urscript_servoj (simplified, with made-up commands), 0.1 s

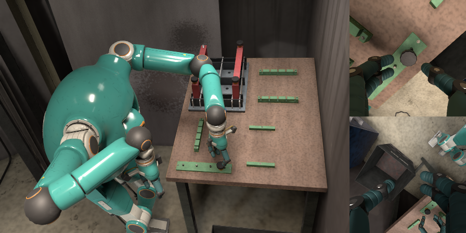R joints 28 111 14 132 -61 92 99, 310 -322 259, 0 0 -100, -68 73 0, 39, tips 0 -29 146, 12 27 147, -12 27 147. L joints 96 27 -68 86 -101 93 27, 475 -36 73, 0 0 -100, 63 -77 0, 42, tips 0 30 145, 12 -29 146, -12 -30 146. Torso joints 434. Base. Camera 652 -992 1267, -23 68 -69, 97 18 -14
right: servoj([0.4955, 1.9409, 0.2424, 2.2974, -1.0561, 1.6104, 1.7223])
right: rq_move(176)
right: set_thumb([0.000, -0.029, 0.146])
right: set_index([0.012, 0.027, 0.147])
right: set_middle([-0.012, 0.027, 0.147])
left: servoj([1.6712, 0.4641, -1.1881, 1.4949, -1.7629, 1.6157, 0.4719])
left: rq_move(169)
left: set_thumb([0.000, 0.030, 0.145])
left: set_index([0.012, -0.029, 0.146])
left: set_middle([-0.012, -0.030, 0.146])
set_torso([0.434])
set_base([0.000, 0.000, 0.0000])

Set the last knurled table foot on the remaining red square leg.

right: servoj([0.4961, 1.9386, 0.2426, 2.2973, -1.0568, 1.6117, 1.7227])
right: rq_move(175)
right: set_index([0.012, 0.028, 0.147])
right: set_middle([-0.012, 0.028, 0.147])
left: servoj([1.6633, 0.4539, -1.1937, 1.4818, -1.7714, 1.6032, 0.4751])
left: rq_move(170)
left: set_index([0.012, -0.030, 0.146])
set_base([0.000, 0.000, -0.0002])
